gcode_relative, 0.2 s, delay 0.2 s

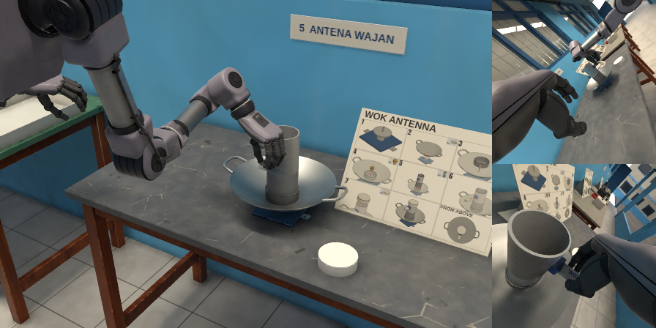R 450 -379 987, 0 0 -100, 0 -100 0, 22, tips 13 28 124, 22 66 126, 5 65 126, -12 64 122, -31 59 110. L 356 172 1069, 39 -38 -84, -27 82 -50, 49, tips 15 -15 124, 23 -79 125, 5 -79 125, -14 -79 122, -35 -80 109. Base. Camera -650 -859 1642, 78 39 -49, 43 -90 -2

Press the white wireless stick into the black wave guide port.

T1 G91 G1 X-6.8 Y-3.1 Z16.0 A-0.1 B-0.4 C0.0 S41.6
T1 M100 (thumb) 1.6 -6.6 0.3
T1 M100 (index) 0.7 6.3 -0.5
T1 M100 (middle) 0.0 6.4 -0.5
T1 M100 (ring) -0.7 6.3 0.0
T1 M100 (little) -2.0 9.8 0.0
T2 G91 G1 X0.0 Y0.0 Z0.0 A0.0 B0.0 C0.0 S50.2
